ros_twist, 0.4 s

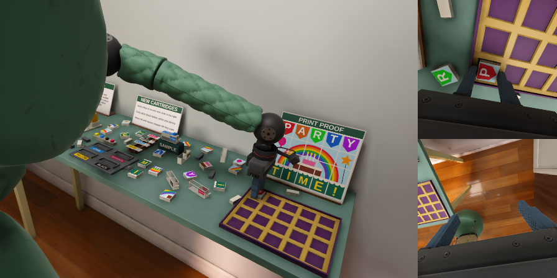R 697 -508 294, 0 0 -100, 0 -100 0, 110. L 743 -7 23, 0 1 -100, -100 0 0, 39. Base. Camera 56 -213 511, 79 45 -42, 52 -85 7

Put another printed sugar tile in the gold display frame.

right_twist: {linear: {x: -0.001, y: -0.001, z: 0.000}, angular: {x: 0.00, y: 0.00, z: 0.00}}
right_gripper: {position: 0.110}
left_twist: {linear: {x: 0.023, y: 0.019, z: 0.071}, angular: {x: -0.06, y: 0.00, z: 0.00}}
left_gripper: {position: 0.039}
cmd_vel: {linear: {x: 0.000, y: 0.000}, angular: {z: 0.000}}
